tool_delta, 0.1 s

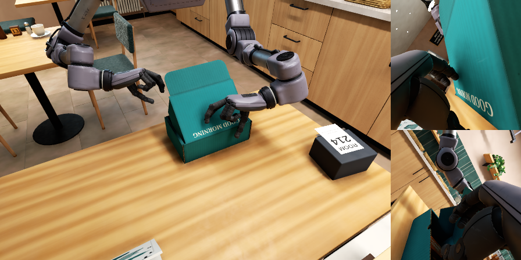R -148 416 663, 67 73 -10, 70 -58 41, 34, tips 15 22 125, 23 71 125, 5 71 125, -11 40 66, -27 38 59. L 64 462 545, -51 80 -30, 86 49 -17, 89, tips 15 5 124, 25 -99 125, 5 -99 126, -11 -40 66, -27 -38 59. Base. Camera 567, -3 66 75, 100 4 0

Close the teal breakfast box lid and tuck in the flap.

R499501501500498501500t500500500i501500500m500500500r500500499l500500500 L500502499500500500499t500500500i500500501m500500500r500500500l500500499 B500500500
